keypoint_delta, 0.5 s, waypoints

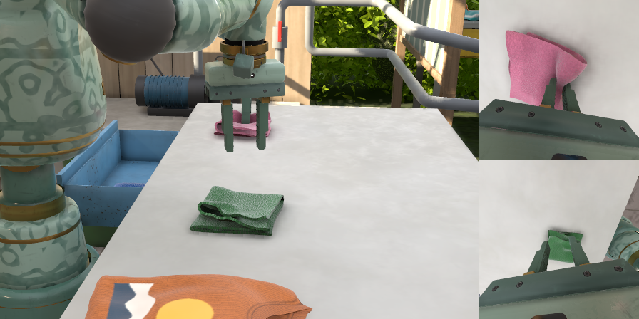R 9 295 932, 1 100 0, -98 1 -21, 39. L 18 447 1604, -3 97 -23, 11 23 97, 14. Base. Camera 1269, 0 33 94, 100 0 0

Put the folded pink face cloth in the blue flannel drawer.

R500500500 L497471491499500497500503508 B500500500
